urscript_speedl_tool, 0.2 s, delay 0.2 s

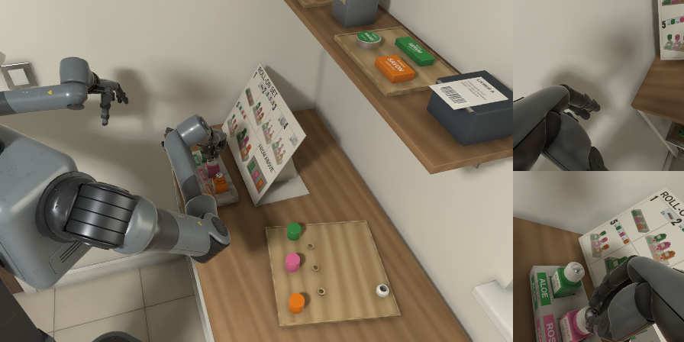R -126 951 1047, 1 100 2, 42 -2 91, 8, tips 16 34 124, 25 60 125, 6 58 123, -13 40 67. L -431 821 1107, 0 100 0, -24 0 -97, 96, tips 17 13 122, 29 -106 123, 6 -107 125, -18 -107 121. Camera 1059, 1 70 72, 100 -2 0

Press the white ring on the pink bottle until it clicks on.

speedl(in_tool([0.003, 0.001, -0.064, 0.00, 0.00, 0.00]), a=5) # right
rq_move(213) # right
set_thumb([0.000, 0.000, 0.000]) # right
set_index([0.000, 0.000, 0.000]) # right
set_middle([0.000, 0.008, 0.003]) # right
set_ring([0.000, 0.000, 0.000]) # right
speedl(in_tool([0.001, 0.000, 0.000, 0.00, 0.00, 0.00]), a=5) # left
rq_move(0) # left
set_thumb([0.000, 0.000, 0.000]) # left
set_index([0.000, 0.000, 0.000]) # left
set_middle([0.000, 0.000, 0.000]) # left
set_ring([0.000, 0.000, 0.000]) # left
